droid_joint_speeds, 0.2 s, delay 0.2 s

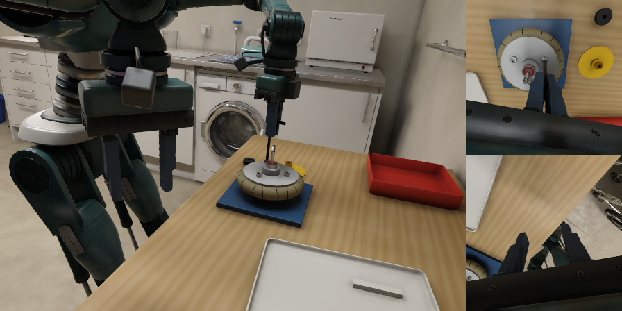R joints 72 96 -77 125 -92 85 -100, 307 -410 182, 0 0 -100, -77 -64 1, 49. L joints 97 4 -108 83 -80 73 54, 443 -45 152, -1 0 -100, 39 92 -1, 5. Torso joints 437. Base. Camera 463 -737 371, -14 91 -38, 98 17 6

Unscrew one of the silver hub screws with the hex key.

[0.00, 0.00, 0.00, 0.00, 0.00, 0.00, 0.00, 0.56, 0.00, -0.01, 0.00, 0.03, -0.03, 0.01, -2.11, 1.00, 0.000, 0.000, 0.000, 0.00]
